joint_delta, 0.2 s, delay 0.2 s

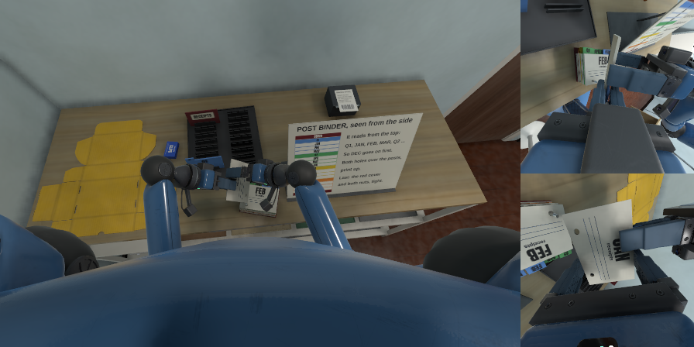R joints -24 -12 119 36 -71 23, 387 59 169, 26 73 -64, -12 68 73, 89. L joints 6 -16 128 45 -104 -4, 351 93 182, 12 -67 -73, -26 -73 63, 12. Torso joints 753. Base. Head 0 66. Camera 90 0 855, 41 0 -91, 0 -100 0

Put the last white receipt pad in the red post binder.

R504498498503501495490 L510501507504488499507 B500500500
